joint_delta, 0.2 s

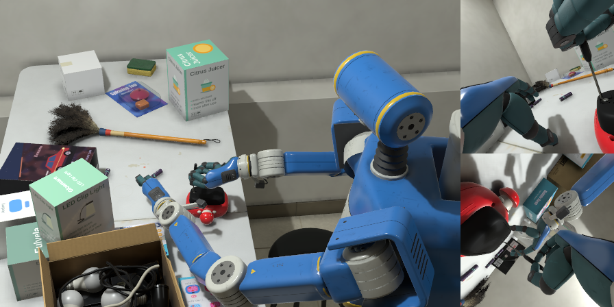R joints -12 43 -7 136 -4 -37 -41, 526 -308 136, 84 -52 -16, 53 85 -2, 0, tips 18 36 107, 19 54 108, 7 44 65. L joints 63 3 -69 55 8 -9 73, 634 -289 50, 21 -62 -76, -65 49 -58, 85, tips 15 3 124, 21 -97 125, 4 -97 125. Torso joints 503. Base. Camera 262 1216 1363, 8 -79 -60, -99 -11 0

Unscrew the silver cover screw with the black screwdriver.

R500502502504501498500501t500503499i501496497m500500500 L500500500501500499500501t500500500i500500500m500500500 B500500500
